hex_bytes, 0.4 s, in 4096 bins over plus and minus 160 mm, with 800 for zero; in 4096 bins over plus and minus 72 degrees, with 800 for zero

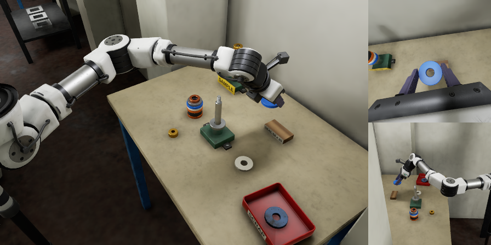R 239 559 678, 49 78 38, 61 0 -79, 56. Base. Camera 716, -3 69 72, 100 4 0

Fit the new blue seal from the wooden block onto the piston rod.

66A58145D7A2806875957800800800
